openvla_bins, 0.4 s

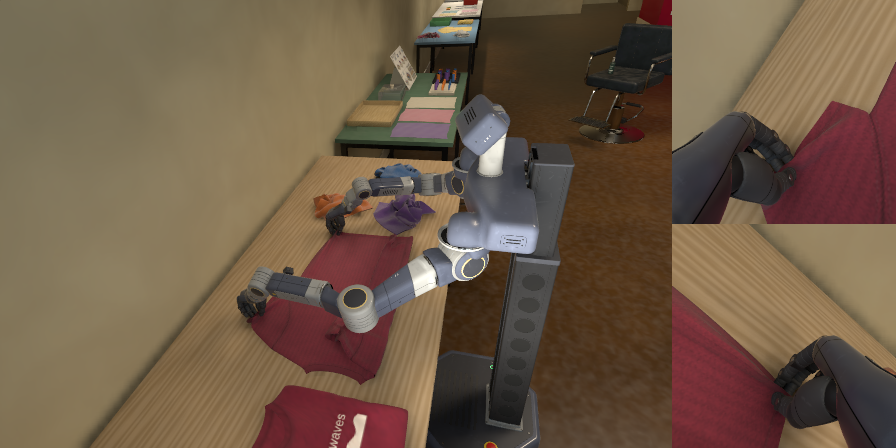R 2 36 1741, 8 84 54, -95 -9 29, 0, tips 16 41 123, 20 57 125, 4 56 125, -13 51 122, -28 53 110. L -248 288 1385, 9 84 54, 64 37 -67, 0, tips 16 -41 122, 21 -56 125, 4 -56 124, -12 -52 121, -28 -54 109. Base. Camera 1801, -9 -84 -54

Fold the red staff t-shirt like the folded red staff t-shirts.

130 119 121 131 124 134 0 128 129 128 128 128 128 128 127 128 128 127 128 128 127 128 134 104 109 131 112 121 0 128 128 128 128 128 128 128 128 128 128 128 128 128 128 128 128 128 128
